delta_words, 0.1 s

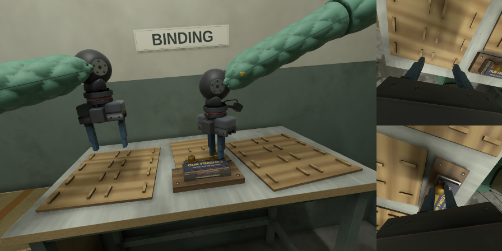R 70 257 502, 0 100 0, 66 0 -75, 23. L -238 190 468, 0 100 0, 99 0 13, 70. Camera 331, -2 30 95, 100 7 0

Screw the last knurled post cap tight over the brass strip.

R right 0 cw 16 close 7 L right 0
